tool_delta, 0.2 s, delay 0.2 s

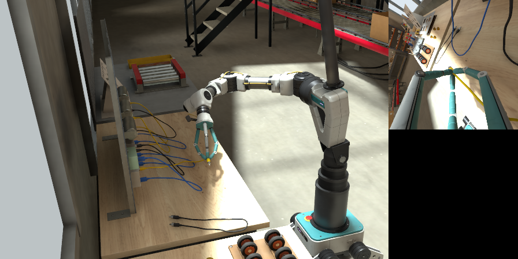R 0 863 1541, 3 60 -80, -4 80 60, 4, tips 0 -8 198, 7 2 199, -9 3 199. Base. Camera 986, -3 43 90, 100 7 0

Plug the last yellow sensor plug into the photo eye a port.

R520500446501532525496t500500500i494499498m505499498 B500500500
